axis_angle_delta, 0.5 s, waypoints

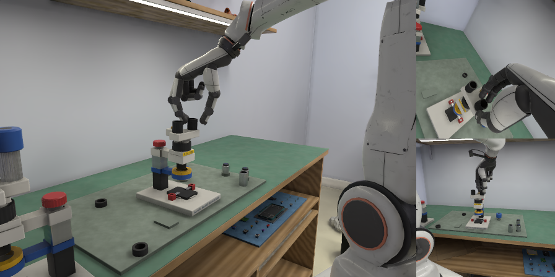R 561 34 248, 7 1 -100, 64 76 5, 30, tips 22 41 176, 34 92 178, 9 92 177, -14 57 93, -31 56 84. Base. Camera -117 462 359, 80 -56 -21, -57 -82 1

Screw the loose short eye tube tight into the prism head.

position: 0.4 0.2 0.0; rotation: -0.06 -0.01 1.00 44.8; gripper: 2.2; thumb: 0.0 0.4 0.0; index: 0.0 -0.4 0.0; middle: 0.0 -0.4 0.0; ring: 0.0 0.0 0.1; little: 0.1 0.0 0.1
base: 0.0 0.0 0.0
